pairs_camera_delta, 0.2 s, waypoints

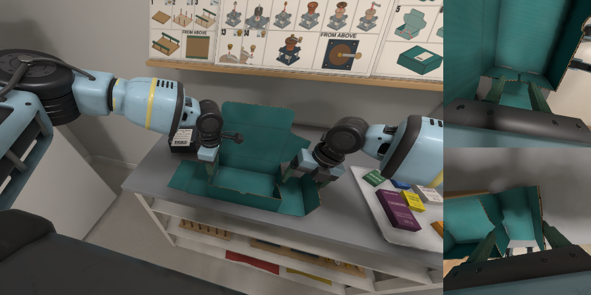R 253 114 506, -16 69 71, 96 27 -5, 93. L -31 64 561, 2 69 72, -25 70 -66, 48. Base. Head 14 44. Camera 517, 0 -73 -69

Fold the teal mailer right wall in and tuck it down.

R: position x=+20 y=-4 z=-6 rotation rx=+0.0 ry=-0.7 rz=+0.7 grip=-33 | L: position x=-2 y=+13 z=+13 rotation rx=+0.2 ry=-0.3 rz=+0.0 grip=+1 | base forward=+0 left=+0 turn_left=+0.0 | head pan=-0.1 tilt=+0.0
